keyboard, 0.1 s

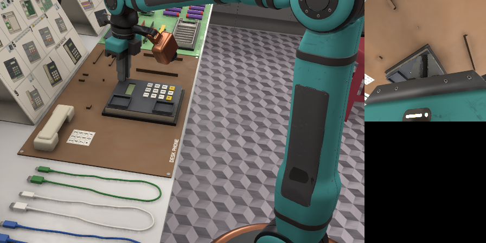R -117 592 1069, 0 100 0, 47 0 88, 14. Camera 635, 5 57 82, 100 -8 0

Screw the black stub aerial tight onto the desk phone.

> z10
